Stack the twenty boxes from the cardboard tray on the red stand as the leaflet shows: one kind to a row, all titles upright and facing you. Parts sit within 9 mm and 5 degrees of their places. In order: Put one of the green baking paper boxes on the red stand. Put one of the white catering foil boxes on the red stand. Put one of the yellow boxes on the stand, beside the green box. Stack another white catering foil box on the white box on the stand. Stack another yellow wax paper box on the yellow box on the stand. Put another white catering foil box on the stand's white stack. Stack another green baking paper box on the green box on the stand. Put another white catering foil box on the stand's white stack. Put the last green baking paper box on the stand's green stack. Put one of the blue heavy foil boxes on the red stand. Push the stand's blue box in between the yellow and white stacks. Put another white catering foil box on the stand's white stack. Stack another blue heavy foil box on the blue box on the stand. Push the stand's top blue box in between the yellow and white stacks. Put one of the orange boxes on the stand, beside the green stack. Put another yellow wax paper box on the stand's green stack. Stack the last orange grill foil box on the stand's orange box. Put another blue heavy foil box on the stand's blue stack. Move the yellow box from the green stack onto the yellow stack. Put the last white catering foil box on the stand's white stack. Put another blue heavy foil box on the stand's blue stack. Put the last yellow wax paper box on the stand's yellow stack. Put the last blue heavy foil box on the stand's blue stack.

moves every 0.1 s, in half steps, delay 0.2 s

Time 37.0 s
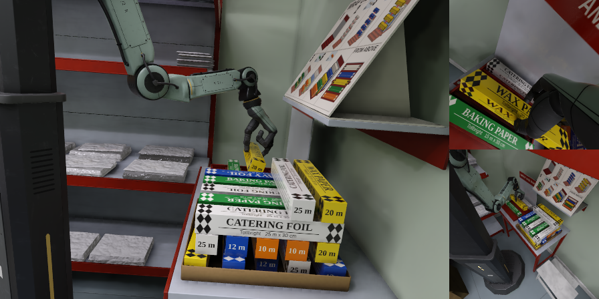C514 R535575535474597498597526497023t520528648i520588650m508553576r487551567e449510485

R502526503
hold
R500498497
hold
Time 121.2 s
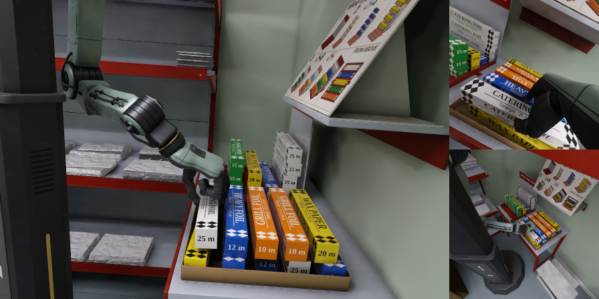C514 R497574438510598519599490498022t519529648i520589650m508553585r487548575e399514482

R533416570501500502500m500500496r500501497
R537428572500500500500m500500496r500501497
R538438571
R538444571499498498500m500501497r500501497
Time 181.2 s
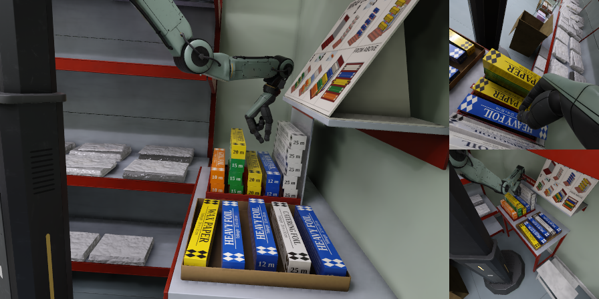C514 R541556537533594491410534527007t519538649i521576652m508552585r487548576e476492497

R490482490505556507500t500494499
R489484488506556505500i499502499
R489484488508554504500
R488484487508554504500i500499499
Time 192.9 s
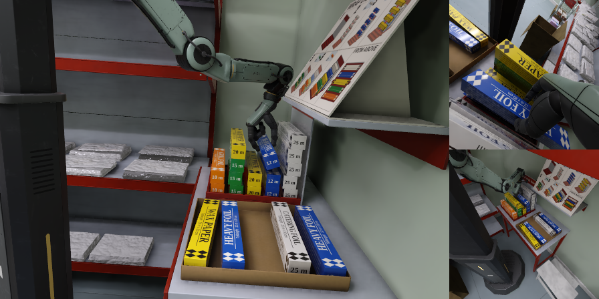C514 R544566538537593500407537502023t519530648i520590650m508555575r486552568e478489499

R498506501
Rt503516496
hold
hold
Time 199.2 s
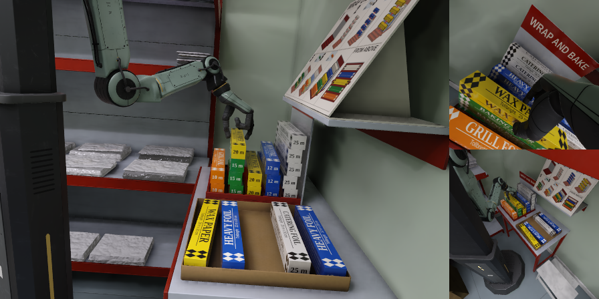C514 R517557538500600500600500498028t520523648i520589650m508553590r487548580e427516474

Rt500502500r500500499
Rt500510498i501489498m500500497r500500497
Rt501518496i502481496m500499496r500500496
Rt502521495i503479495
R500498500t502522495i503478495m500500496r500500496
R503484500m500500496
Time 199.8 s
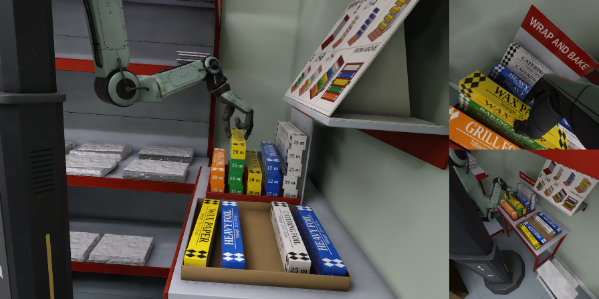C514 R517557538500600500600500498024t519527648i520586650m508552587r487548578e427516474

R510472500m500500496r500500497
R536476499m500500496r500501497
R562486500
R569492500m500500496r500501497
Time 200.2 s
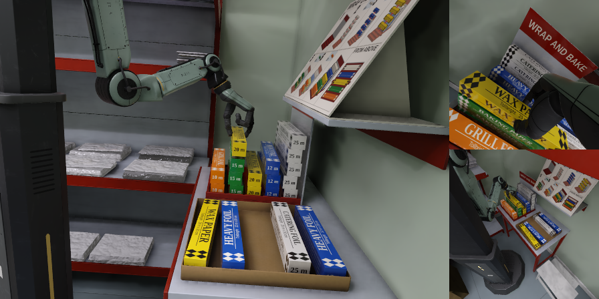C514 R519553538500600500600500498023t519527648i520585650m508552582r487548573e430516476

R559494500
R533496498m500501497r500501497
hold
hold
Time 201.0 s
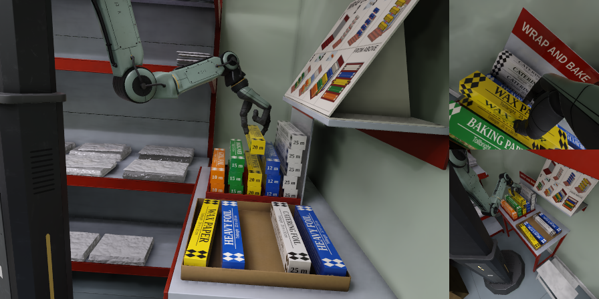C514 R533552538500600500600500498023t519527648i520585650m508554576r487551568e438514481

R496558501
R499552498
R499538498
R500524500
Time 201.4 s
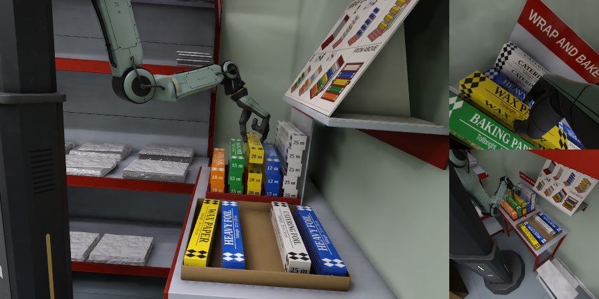C514 R532563538498600500600502498024t519527648i520585650m508554576r487552567e437514480

R500510500
hold
hold
R500502500t501511498i502489498
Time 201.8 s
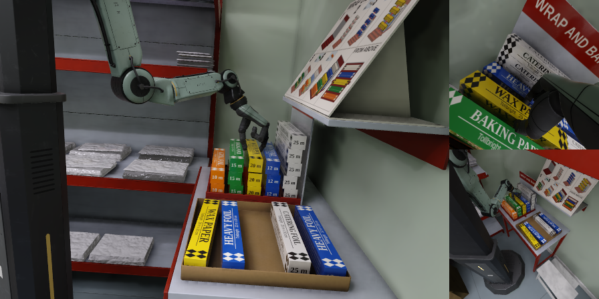C514 R533567538498600500600502498023t520527648i519586650m508554576r487552567e436514480

R500504500t500499500i500499500
Ri500501500
R500500500
R500496500t500500499i500501500
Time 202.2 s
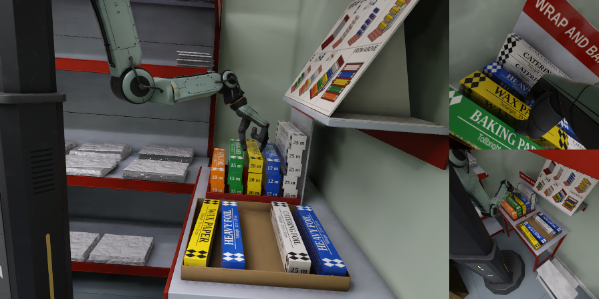C514 R533568538499600500600501498025t519525649i520586650m508554576r487552567e436514480

R500492500t500499500i500501500
R500480500t500499500i500502500
R501470492t500499500i500502500
R504472465m500499503r500499503
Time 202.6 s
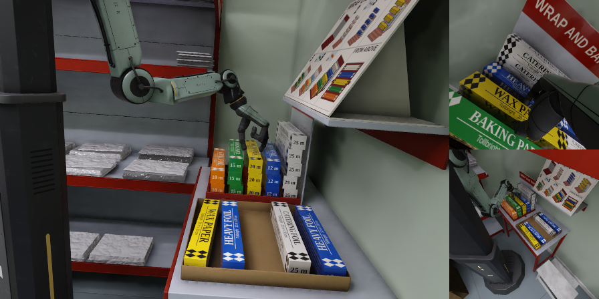C514 R532566538499600500600501498027t519524648i519588650m508554576r487552567e436514480

R508482435m500498508r500498506
R513484407m500498509r500499506
R514486389499500498500i500499500m500499508r500499506
R514494382499500496500m500501506r500499506
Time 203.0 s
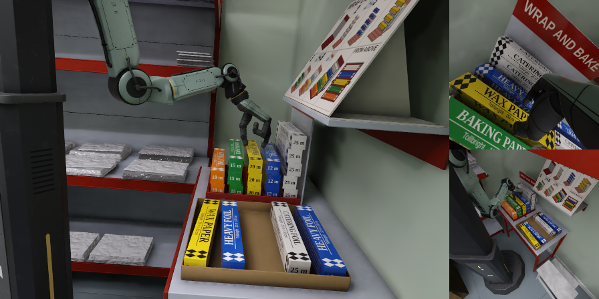C514 R534561531499600500600501498028t519524648i519590650m508553579r487551570e435515477

R511502381498500494500r500498505
R511514384498502494500
R512524386500502493500m500500501
R515536386499500491500r500500501
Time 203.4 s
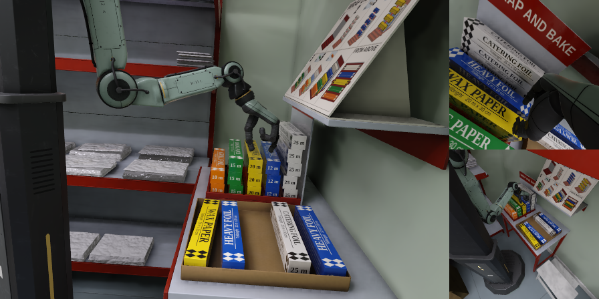C514 R537560502502600500600498499028t519524648i519589650m508553588r487549579e425517467

R517542390497500492500
R516546392498502494500
R516548392498502494500
R516548392498502494500
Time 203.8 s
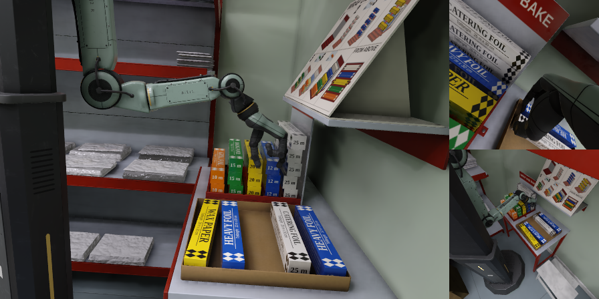C514 R540567480506600500600494499028t519524648i519589650m508552589r487549580e421517465

R518546391499500496500
R520544390499500496500
R519540393t500500501
R514532409
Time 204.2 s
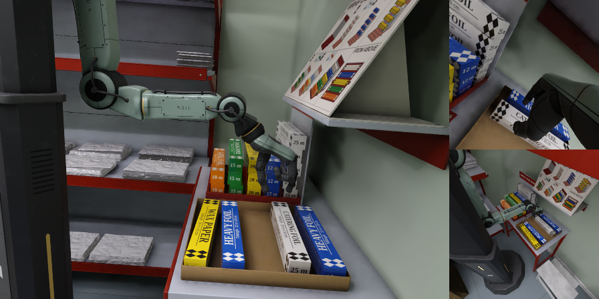C514 R545578453510599501599490498028t519524648i519589650m508552589r487549580e425517463

R510522431
R506510464
R503502490
hold
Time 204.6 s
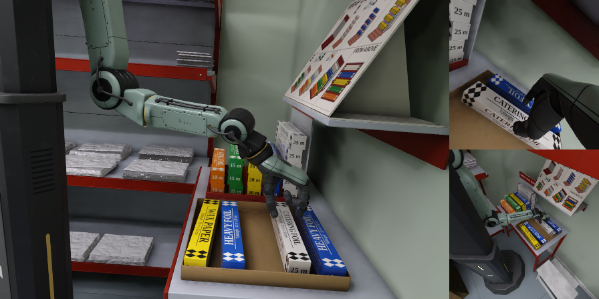C514 R548585435511599501599489498028t519524649i519589650m508552589r487549580e432516459

hold
hold
hold
R498520501t500497500i500502500
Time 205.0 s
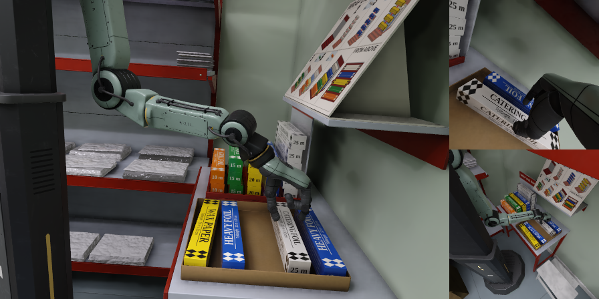C514 R548585435511599500599489498028t519524649i519589650m508552589r487549580e432516459

R497538500500502500500t500496500i500504500
R496536501i500503500
R493526500
R491520501
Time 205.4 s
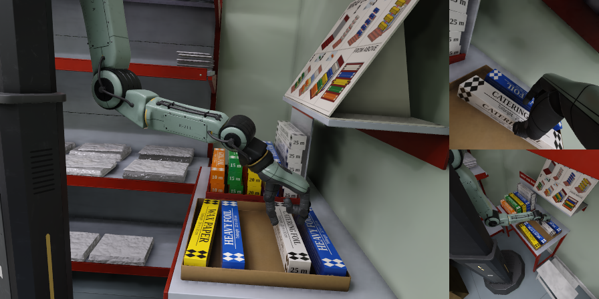C514 R548590435511599500599489497032t519521649i519591650m508552589r487549580e432516459

R490516500
hold
R497504500
hold
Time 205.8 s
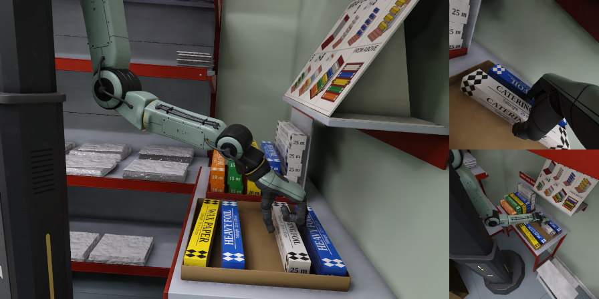C514 R546594435511599500599489497034t519520649i519594650m508552589r487549580e432516459

hold
R506500501t500504500
R510500500t500507500i500499500
hold
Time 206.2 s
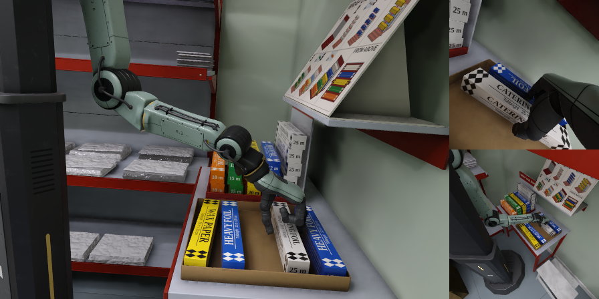C514 R546594435511599500599489497033t519521649i519593650m508552589r487549580e432516459

Rt500505500
Rt500505500
Rt500502499i500496499
Rt501507498i501491499m500500498r500500498
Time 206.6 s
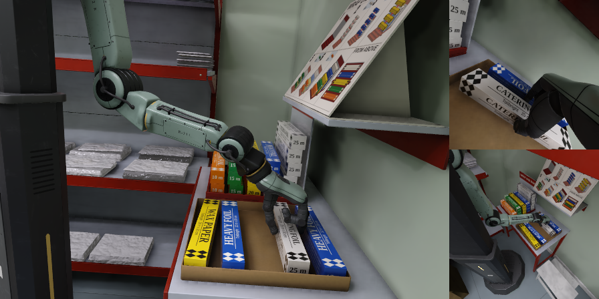C514 R547594435511599500599489497026t519527649i519593650m508552589r487549580e433516459

Rt501512497i502486498m500500496r500500496
Rt501516497i502485498
R501494502t501515497m500500496r500500496
R501476502t501517496i501485497m500500496r500500497
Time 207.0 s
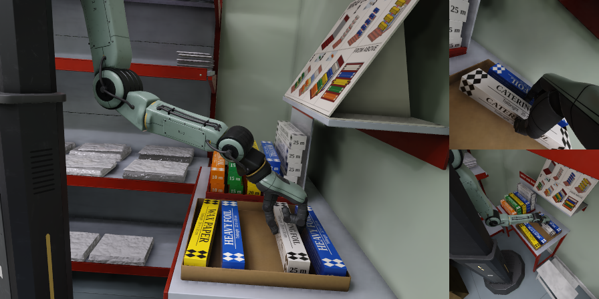C514 R547594435511599500599489497023t519528648i520588650m508552586r487549576e433516459

R503452505i502485497m500500496r500500497
R500424517m500500496r500501497
R493402535m500500496r500501497
R483394552
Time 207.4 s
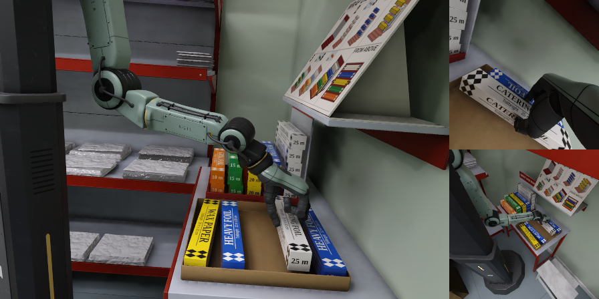C514 R548587436511599500599489497022t519529648i520589650m508553581r487549573e432516459

R472400567499500498500m500501497r500501497
R464408577
R461414582500498497500
R460418588500498497500m500501499r500501498
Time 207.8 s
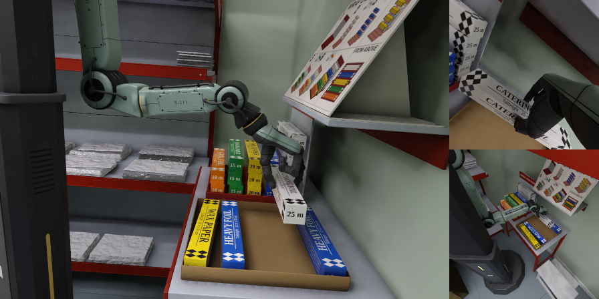C514 R542563450512599498599488497023t519529648i520589650m508553577r487550569e421517464

R461424594500500497500
R465430599500500497500
R467436602499498496500
R474442605500498493500
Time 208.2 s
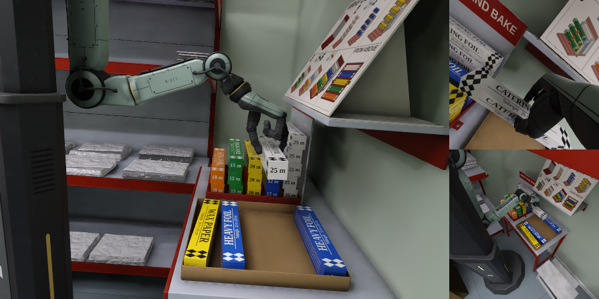C514 R533546470515599498599485497023t519529648i520589650m508554576r487551567e412517464

R478448604500498493500
R487454605500498493500
R495458607501498492500
R509464612502498489500
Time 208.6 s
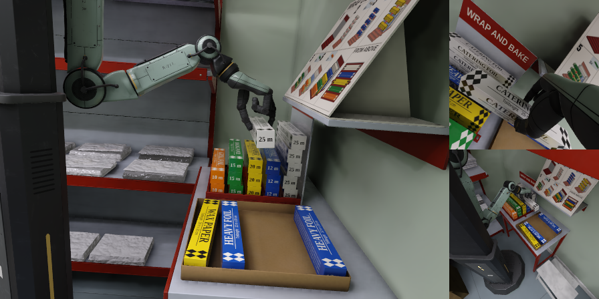C514 R529534493521598496598478498023t519529648i520589650m508554576r487551567e413517462

R519470616502498489500
R535476615502498489500t502516496
R552482610502498486500
R570492598502498486500
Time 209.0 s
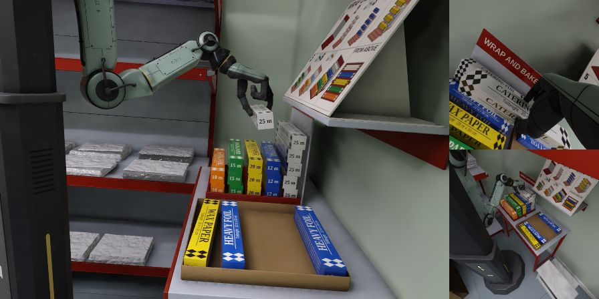C514 R533528518530595497595470498023t519529648i520589650m508554576r487551567e424517469

R585500582503500488500
R590502556504500492500
R578502530504498495500
R551502510
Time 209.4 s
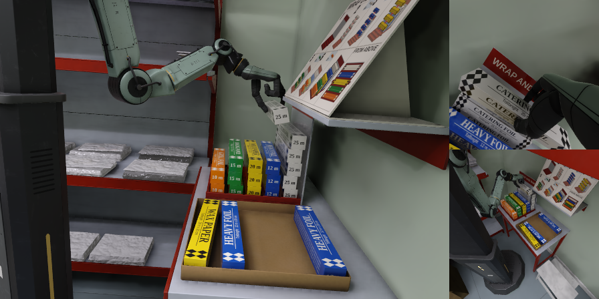C514 R549527535537593497593463498023t520529648i520588650m508554576r487551567e435515479

R520500500
R502498496500500497500
hold
hold
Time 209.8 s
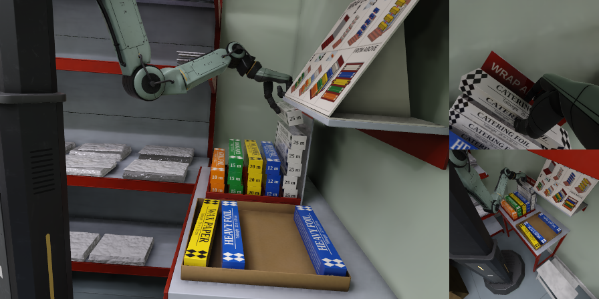C514 R558528538539592499592461498023t520529648i520588650m508554576r487551567e443512484

R506504498
R515510497
R513518498
R506524498
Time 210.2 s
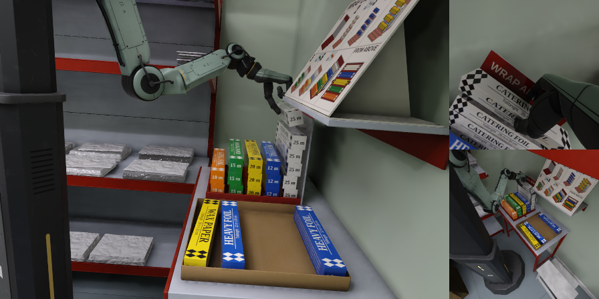C514 R559529538539592499592461498023t520529648i520588650m508554576r487551567e443512484

R500522500
R498516501
R498510501
hold
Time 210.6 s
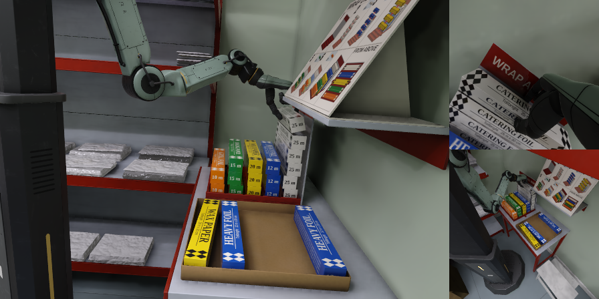C514 R560534537539592499592461498023t520529648i520588650m508554576r487551567e443512484

hold
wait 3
R497496500
hold
hold
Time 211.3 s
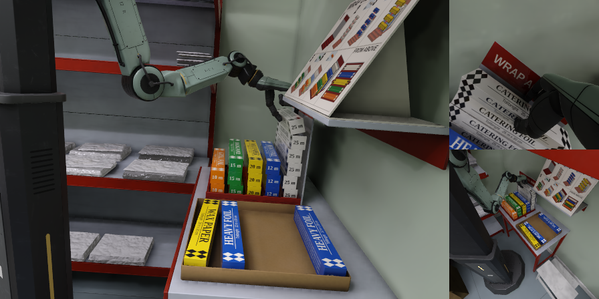C514 R560535537539592499592461498023t520529648i520588650m508554576r487551567e443512483

Rt502515497
R500502500t501507499i500493499
Rt499500500i500501500
Rt499500500
R502498499t500500499
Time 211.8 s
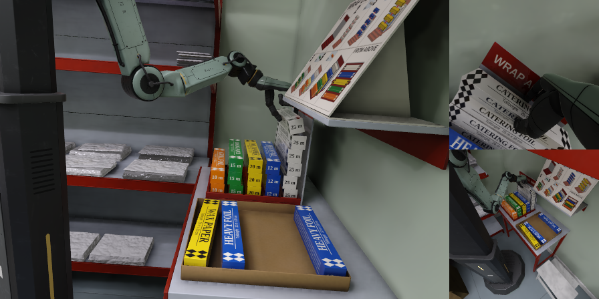C514 R560535537539592499592461498024t520528649i520588650m508554576r487551567e443512483

Rt500499500i500501500
R502498499t500499500i500501500
R503490500t500496500i500504500
R503480500
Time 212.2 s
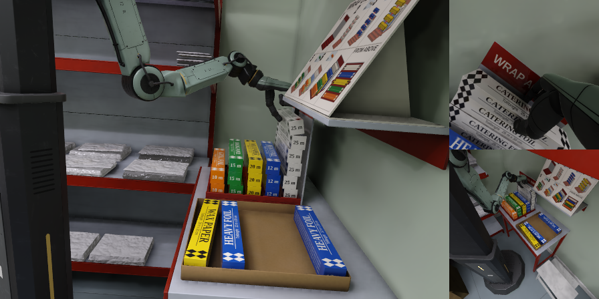C514 R561535537539592499592461498027t520526648i520591650m508554576r487551567e443512484

R500470500i500503500
R496466498t500497500i500501500m500499503r500499503
R483474490t500498500
R465488476t500497500i500499500m500499506r500498505
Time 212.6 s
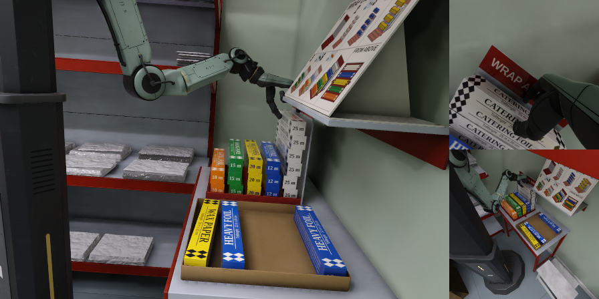C514 R561530537539592499592461498032t520523648i520595650m508554576r487551567e444512484

R442504450500500497500m500500507r500499506
R427518425502500496500i500498500m500500507r500499507
R431530407502500496500m500499506r500499506
R445540399499502496500m500499504r500499504
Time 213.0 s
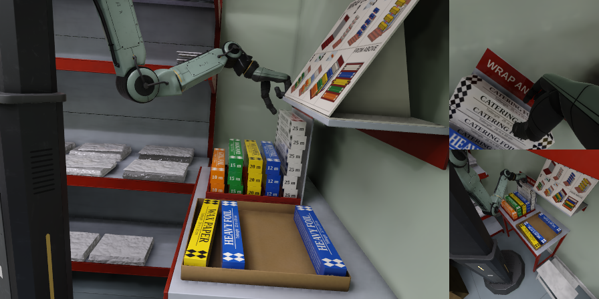C514 R554528532540592499592460498034t520520648i520594650m508553582r487549573e437514479

R463550396m500500503
R477556396496504498500r500500501
R494560396493504500500r500500501
R508562398492504503500
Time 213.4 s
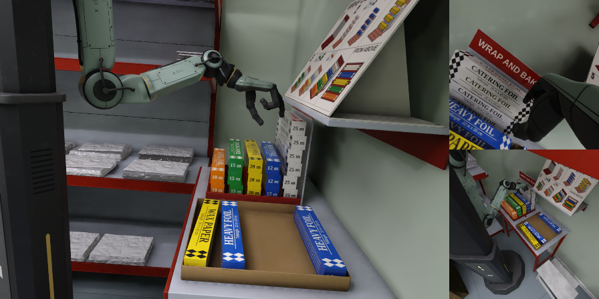C514 R541537507543590499590457497034t520520648i520593650m508553589r487548579e414517462

R522564400491504509500
R536566406488504514500
R546564410486504518500
R553564413487504519500
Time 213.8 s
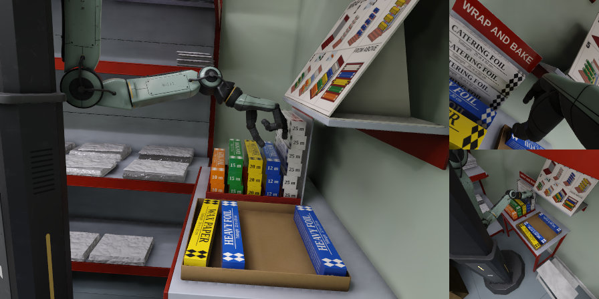C514 R543551485538592493592461498034t520520648i520593650m508553589r487548580e412517463

R559562414488504521500
R559562414489504523500
R554560410492502520500
R547558405493502517500
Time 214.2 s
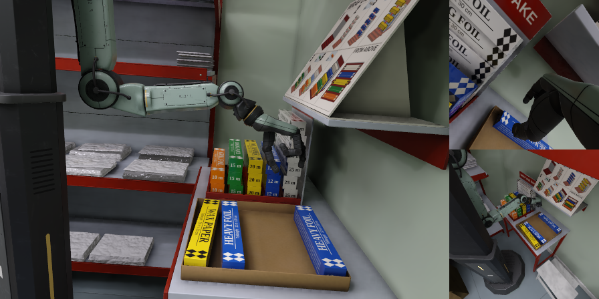C514 R555566465524596484597476498034t520520648i520593650m508553589r487548580e428517465

R537556400495502513500
R528552401497502510500
R517544414
R508532433
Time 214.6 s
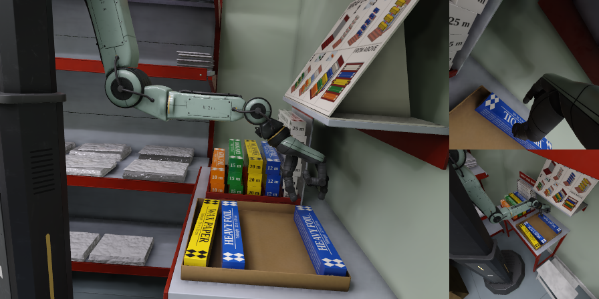C514 R563579443511597480599488498034t520520648i520593650m508553589r487548580e444514460

R502516464
R500504490
hold
hold
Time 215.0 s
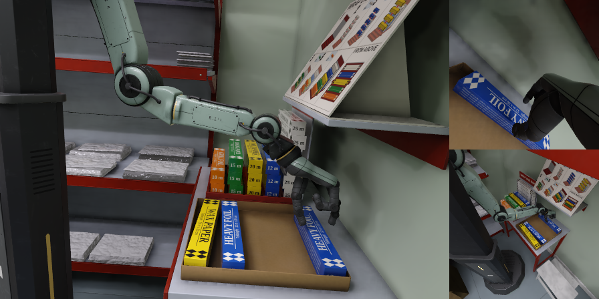C514 R565585431510597480599489497034t520520648i520593650m508553589r487548580e447513458

hold
R502522499498500501500
R500542500500498503500
R500542500
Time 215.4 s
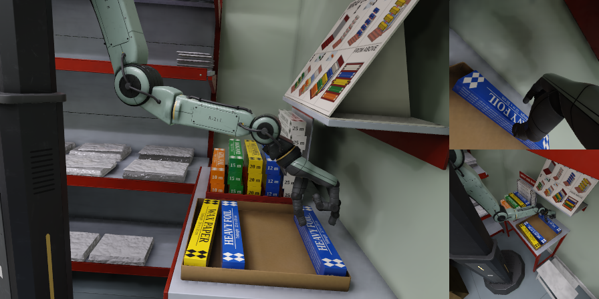C514 R565586431510597479599489497034t520520648i520593650m508553589r487548580e448512457

R500530500500500500500
R500516500
hold
hold
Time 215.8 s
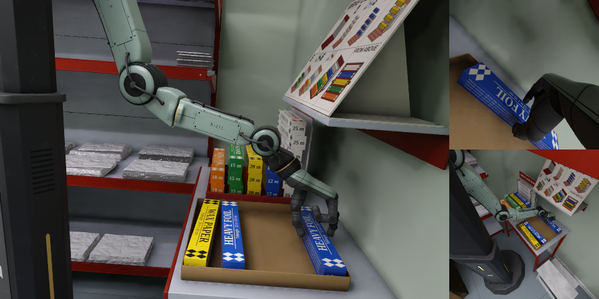C514 R565593431509597479599490498034t520520648i520593650m508553589r487548580e450511457

Rt500501500i500499500
Rt500504500i500495500
hold
Rt500504500i500501500
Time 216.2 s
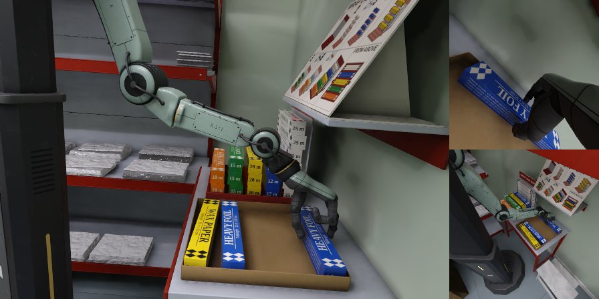C514 R565594431509597479599490498033t520520648i520592650m508553589r487548580e450511457

Rt500503500
Rt500503500
Rt500503500
Rt500503500
Rt499500500i500499500
Rt500505499i500493499m500500499r500500499
Rm500500497r500500497
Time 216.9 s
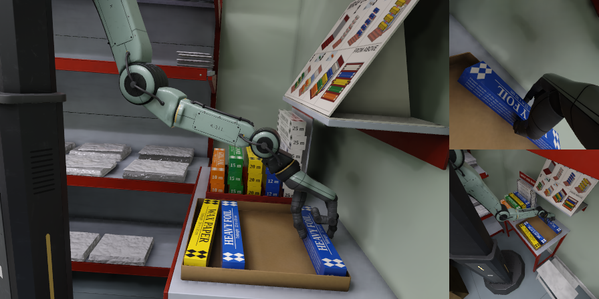C514 R565594431509597479599490498028t520526649i520593650m508553589r487548580e450511457

Rt501506499i501493499m500500496r500500496
Rt500507499i501493499m500500496
Rt500508499i501492500m500500496r500500497
R500496500t500509499m500500496r500501497
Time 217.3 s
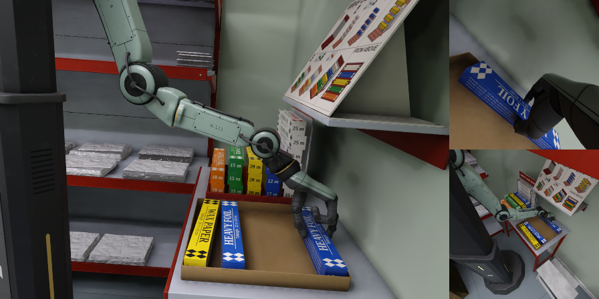C514 R565594431510597479599490498024t520527648i520589649m508553585r487548576e450511457

R500476500t500510498i501490499m500500496r500501497
R498454501t501512498i502487498m500500497r500501497
R497444500t501514497i502486497m500500497r500501497
R488446501500496500500t501515497i502485497
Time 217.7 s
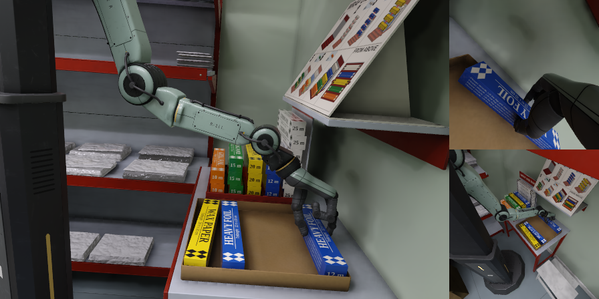C514 R565589431510597479599490498023t520528648i520589650m508553580r487549572e448512457

R463452507500488500500t501516497i501485497m500501498r500501498
R437456515498478501500t501517496i501484497m500501498r500501498
R417458532498468501500
R406456547499462498500
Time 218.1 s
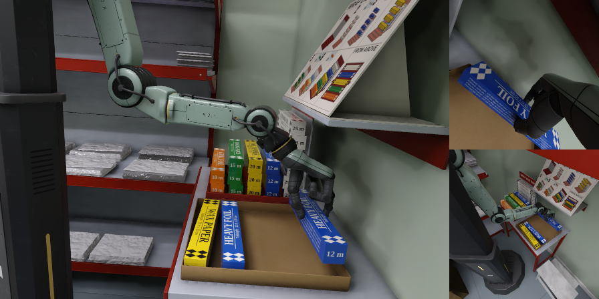C514 R557578433511597479599490507023t520528649i519588650m508554578r487551569e438515459

R402456563498456497500
R405458573497452495500m500500499r500501499
R411460581495448493500
R416462589495446493500
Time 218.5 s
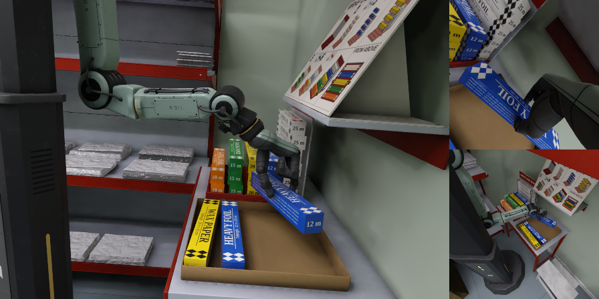C514 R539570444519596481593488534023t520528648i519588650m508554577r487551569e422517463

R426466592495444493500
R434468594494444495500
R444472594494444495500
R453474595494442495500
